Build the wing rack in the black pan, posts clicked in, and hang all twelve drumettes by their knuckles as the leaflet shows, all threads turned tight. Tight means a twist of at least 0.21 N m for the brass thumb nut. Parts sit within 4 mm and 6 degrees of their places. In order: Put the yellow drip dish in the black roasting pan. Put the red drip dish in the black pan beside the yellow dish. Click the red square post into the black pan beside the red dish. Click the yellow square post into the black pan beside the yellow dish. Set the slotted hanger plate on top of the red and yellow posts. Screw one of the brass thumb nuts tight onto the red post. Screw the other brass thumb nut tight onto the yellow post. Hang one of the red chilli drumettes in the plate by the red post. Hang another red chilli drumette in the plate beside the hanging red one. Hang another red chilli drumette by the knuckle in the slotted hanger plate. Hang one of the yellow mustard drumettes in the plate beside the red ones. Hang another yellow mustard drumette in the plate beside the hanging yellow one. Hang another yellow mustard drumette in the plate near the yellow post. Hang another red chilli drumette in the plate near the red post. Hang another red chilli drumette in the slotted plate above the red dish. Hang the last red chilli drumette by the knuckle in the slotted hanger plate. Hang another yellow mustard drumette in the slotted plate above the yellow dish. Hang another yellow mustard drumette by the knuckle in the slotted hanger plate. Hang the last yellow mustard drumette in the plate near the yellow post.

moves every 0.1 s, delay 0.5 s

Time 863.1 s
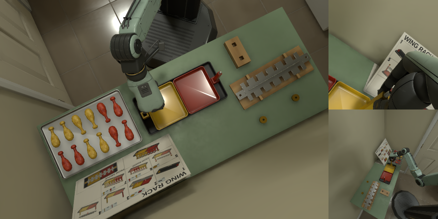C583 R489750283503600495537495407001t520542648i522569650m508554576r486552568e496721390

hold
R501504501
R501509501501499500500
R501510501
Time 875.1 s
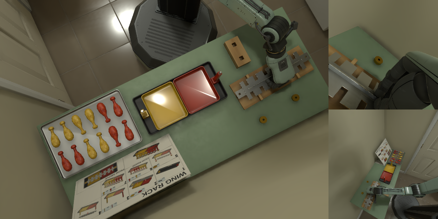C583 R609788317500600500550500413000t520545648i528563650m506563650r484562645e526721397

hold
R493491495500500499500
R484483491500499498500
R473473486499499497500
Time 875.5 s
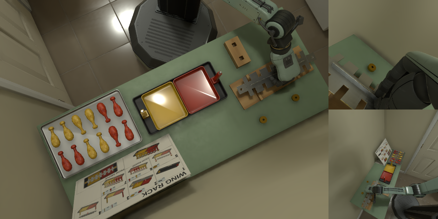C583 R609778316500600500550500413000t520545648i527563650m505562650r484561644e526721398

R464467482499500496500
R457464481499500495500
R453465482499500496500
R450466485498500497500
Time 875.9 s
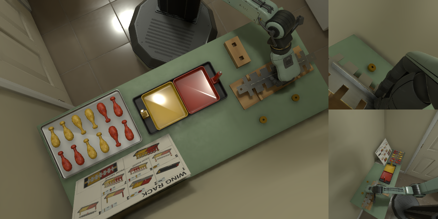C583 R608777316500600500550500413000t520545648i527563650m505562650r484561645e525721398

R447468487498499497500
R444473491499499498500
R443476494499500498500
R441481498
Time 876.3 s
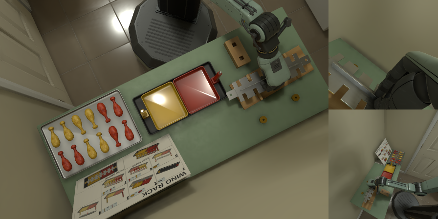C583 R594764308506600499550495414000t520545648i527563650m505562650r484561645e518723399

R440484500500500500500
R439488503
R439492504500500501500
R439496506t501520493i500486494m501494497
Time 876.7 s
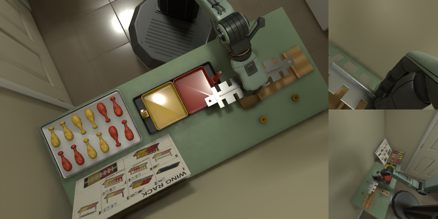C583 R571751302512599496551491414000t520545648i527563650m505562650r484561645e511724402

R440501507500500502500
R444506507500499504500
R450511507500499505500
R464512505500500504500
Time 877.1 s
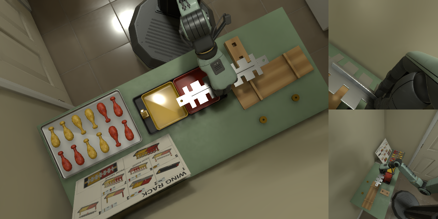C583 R545744302513599495551489415000t520545648i527563650m505562650r484561645e506725407

R478510504501500504500
R490506503
R497501501
hold
